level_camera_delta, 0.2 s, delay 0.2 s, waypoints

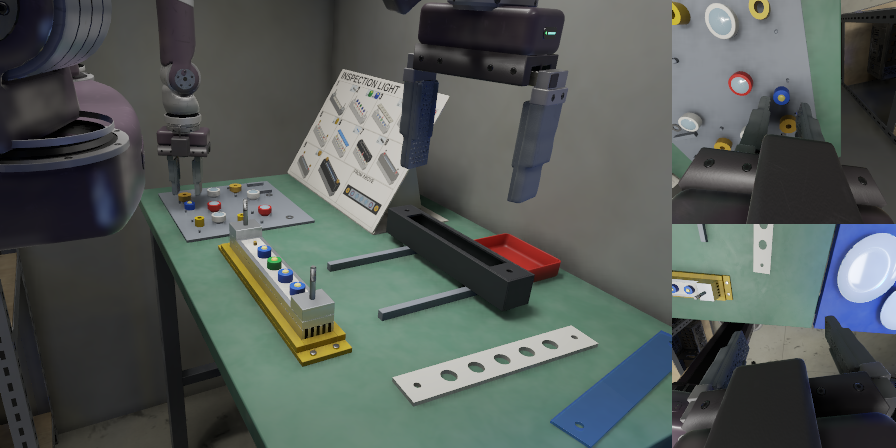R 113 117 408, 0 100 0, 69 1 -72, 94. L -291 360 1007, -1 100 0, -100 -1 -7, 34. Base. Camera 405, 2 39 92, 100 -5 0

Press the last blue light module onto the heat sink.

R500500500 L505520500500500500501 B500500500
